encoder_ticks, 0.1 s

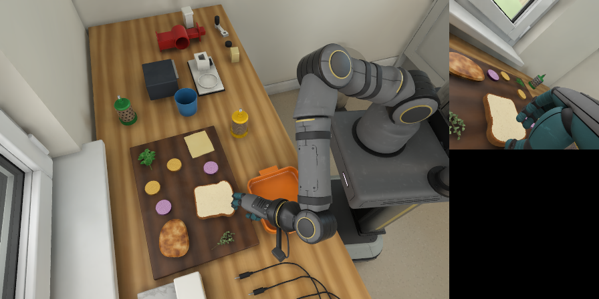R joints 6 63 64 106 73 -98 -44, 472 185 94, 22 -20 -96, 72 -63 29, 26, tips 13 20 104, 18 58 105, 3 59 105. Torso joints 521. Base. Camera 538 437 800, -4 -53 -85, -100 8 0
2119,2761,2772,3254,2875,937,1552,26,13,20,104,18,58,105,3,59,105,521,0,0,2048

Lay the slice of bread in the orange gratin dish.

2131,2794,2717,3238,2826,986,1560,26,13,20,104,18,59,105,4,59,105,521,0,0,2048
